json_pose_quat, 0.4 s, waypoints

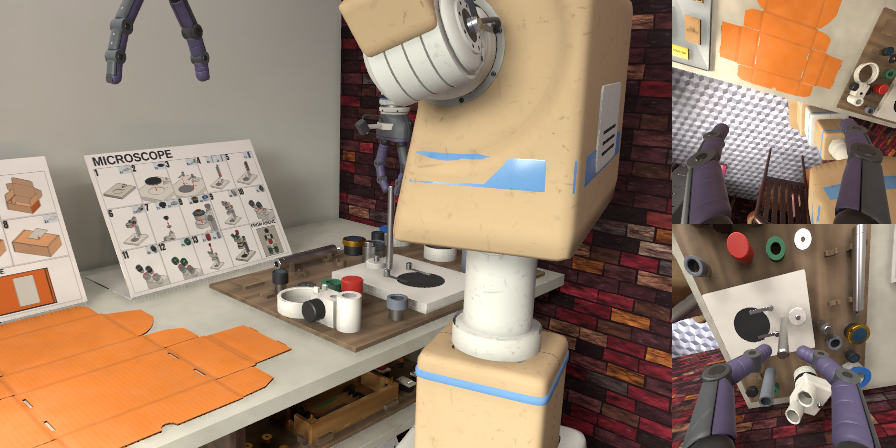R 310 -315 205, 0 0 -100, 84 -54 0, 28, tips 0 -22 146, 0 22 147. L 350 289 439, 0 0 -100, 0 -100 0, 126, tips 0 75 146, 0 -74 147. Base. Camera -214 899 452, 46 -86 -24, -88 -48 1
{"right": {"position": [0.310, -0.315, 0.205], "rotation": [0.002, 0.879, 0.477, 0.001], "gripper": 0.028, "thumb": [0.000, -0.022, 0.146], "index": [0.000, 0.022, 0.147]}, "left": {"position": [0.350, 0.289, 0.439], "rotation": [0.000, -1.000, 0.000, 0.001], "gripper": 0.126, "thumb": [0.000, 0.075, 0.146], "index": [0.000, -0.074, 0.147]}, "base": [0.000, 0.000, 0.000]}

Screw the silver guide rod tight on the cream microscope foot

{"right": {"position": [0.310, -0.314, 0.204], "rotation": [0.001, 0.892, 0.452, 0.001], "gripper": 0.014, "thumb": [0.000, -0.015, 0.146], "index": [0.000, 0.015, 0.147]}, "base": [0.000, 0.000, 0.001]}
